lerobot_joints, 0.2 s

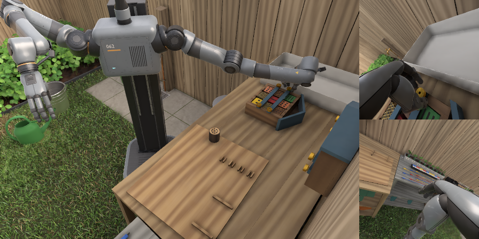R joints 51 126 -34 143 109 -46 28, 451 -260 354, 0 1 -100, 94 34 1, 96, tips 17 -13 122, 29 106 123, 6 107 125, -18 107 121. L joints 12 61 53 29 -11 -108 120, 92 820 102, 1 1 -100, 97 22 1, 34, tips 17 -22 124, 26 -72 125, 6 -72 124, -13 -40 67. Torso joints 661. Base. Camera 1196 232 946, -73 -1 -68, 3 100 -5
{"right_j1.pos": 51.1, "right_j2.pos": 125.9, "right_j3.pos": -33.7, "right_j4.pos": 143.2, "right_j5.pos": 108.6, "right_j6.pos": -46.1, "right_j7.pos": 28.1, "right_grip.pos": 100, "right_thumb_x.pos": 16.8, "right_thumb_y.pos": -12.7, "right_thumb_z.pos": 121.9, "right_index_x.pos": 29.1, "right_index_y.pos": 106.0, "right_index_z.pos": 123.5, "right_middle_x.pos": 5.6, "right_middle_y.pos": 107.0, "right_middle_z.pos": 124.6, "right_ring_x.pos": -18.0, "right_ring_y.pos": 106.8, "right_ring_z.pos": 121.1, "left_j1.pos": 12.1, "left_j2.pos": 60.6, "left_j3.pos": 53.3, "left_j4.pos": 28.9, "left_j5.pos": -10.9, "left_j6.pos": -107.8, "left_j7.pos": 119.6, "left_grip.pos": 35, "left_thumb_x.pos": 16.8, "left_thumb_y.pos": -21.5, "left_thumb_z.pos": 123.5, "left_index_x.pos": 25.8, "left_index_y.pos": -71.7, "left_index_z.pos": 124.6, "left_middle_x.pos": 5.6, "left_middle_y.pos": -71.8, "left_middle_z.pos": 124.4, "left_ring_x.pos": -13.1, "left_ring_y.pos": -40.0, "left_ring_z.pos": 66.5, "t1.pos": 661.5, "forward.pos": 0.0, "left.pos": 0.0, "turn_left.pos": 0.0}

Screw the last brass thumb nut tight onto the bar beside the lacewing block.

{"right_j1.pos": 51.1, "right_j2.pos": 125.8, "right_j3.pos": -33.7, "right_j4.pos": 143.2, "right_j5.pos": 108.6, "right_j6.pos": -46.1, "right_j7.pos": 28.1, "right_grip.pos": 100, "right_thumb_x.pos": 16.8, "right_thumb_y.pos": -12.7, "right_thumb_z.pos": 121.9, "right_index_x.pos": 29.1, "right_index_y.pos": 105.9, "right_index_z.pos": 123.5, "right_middle_x.pos": 5.6, "right_middle_y.pos": 107.0, "right_middle_z.pos": 124.6, "right_ring_x.pos": -18.0, "right_ring_y.pos": 106.8, "right_ring_z.pos": 121.1, "left_j1.pos": 12.1, "left_j2.pos": 59.9, "left_j3.pos": 53.3, "left_j4.pos": 30.1, "left_j5.pos": -11.2, "left_j6.pos": -108.2, "left_j7.pos": 119.4, "left_grip.pos": 26, "left_thumb_x.pos": 16.8, "left_thumb_y.pos": -26.5, "left_thumb_z.pos": 123.5, "left_index_x.pos": 25.8, "left_index_y.pos": -66.7, "left_index_z.pos": 124.6, "left_middle_x.pos": 5.6, "left_middle_y.pos": -66.8, "left_middle_z.pos": 124.4, "left_ring_x.pos": -13.1, "left_ring_y.pos": -40.0, "left_ring_z.pos": 66.7, "t1.pos": 661.5, "forward.pos": 0.0, "left.pos": 0.0, "turn_left.pos": 0.0}
